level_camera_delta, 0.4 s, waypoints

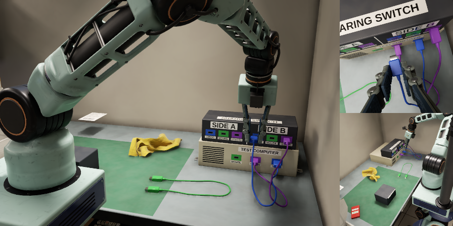R 240 310 864, 9 94 33, 96 1 -28, 21. Base. Camera 1282, 0 27 96, 100 1 0

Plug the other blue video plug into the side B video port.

R513512512500503499479 B500500500
